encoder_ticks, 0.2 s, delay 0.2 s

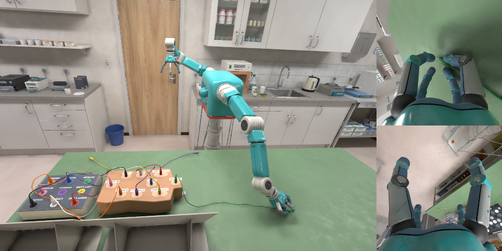R joints 104 45 -53 91 113 -115 -13, 398 -125 1343, -1 0 -100, 0 100 0, 126, tips 0 -73 123, 72 0 123, 0 72 123, -72 0 123. L joints -19 83 -67 46 -78 51 -6, -192 821 874, -74 15 -66, 60 59 -54, 27, tips 0 20 124, 20 0 124, 0 -20 123, -20 0 123. Torso joints 562. Base. Camera 394 1350 1625, -10 -88 -47, -100 9 5
3233,2558,1445,3080,3333,734,1900,126,0,-73,123,72,0,123,0,72,123,-72,0,123,1834,2994,1287,2574,1165,2634,1980,27,0,20,124,20,0,124,0,-20,123,-20,0,123,562,0,0,2048

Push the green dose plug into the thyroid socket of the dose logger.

3234,2556,1444,3079,3332,734,1901,126,0,-73,123,72,0,123,0,72,123,-72,0,123,1845,2971,1288,2542,1162,2634,1971,15,0,13,123,14,0,124,0,-15,123,-13,0,123,562,0,0,2048
